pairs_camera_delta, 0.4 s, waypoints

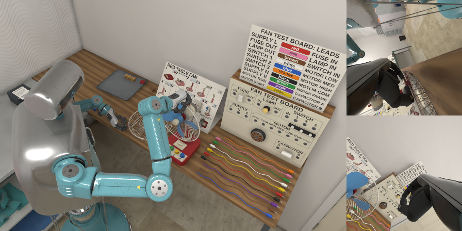R 57 -31 1174, 47 46 75, 56 -82 16, 0, tips 17 39 106, 19 51 108, 6 44 68. L -269 55 1672, 84 25 48, -19 -70 69, 14, tips 17 -26 107, 17 -67 108, 6 -43 74. Base. Camera 1281, 2 -70 -71

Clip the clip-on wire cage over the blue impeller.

R: position x=+0 y=+0 z=+0 thumb thumb_x=+0 thumb_y=+1 thumb_z=-1 index index_x=+0 index_y=-1 index_z=-1 middle middle_x=+0 middle_y=+0 middle_z=+0 | L: position x=+9 y=+3 z=+6 rotation rx=+0.1 ry=+0.0 rz=+0.0 grip=-1 thumb thumb_x=+0 thumb_y=+0 thumb_z=+0 index index_x=+0 index_y=-1 index_z=+0 middle middle_x=+0 middle_y=+0 middle_z=+0 | base forward=+0 left=+0 turn_left=+0.0
